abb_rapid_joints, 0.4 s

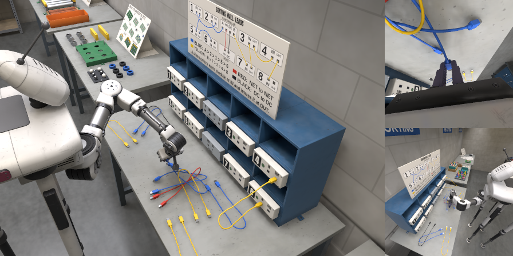R joints -56 108 103 128 -85 -99 -160, 619 83 89, 1 53 -85, -100 1 -1, 14. Torso joints 600. Base. Camera 153 -964 1173, 39 68 -62, 87 -50 0
MoveAbsJ [-56.2,108.1,102.9,128.1,-85.3,-98.7,-159.6], vmax, fine, tool0;
g_MoveTo 13.7;
Set_torso [599.6];
Set_base [0.0,0.0,0.0];

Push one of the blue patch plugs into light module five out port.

MoveAbsJ [-59.0,116.2,85.0,135.5,-86.0,-104.0,-137.4], vmax, fine, tool0;
g_MoveTo 0.0;
Set_torso [598.4];
Set_base [0.1,0.0,0.0];
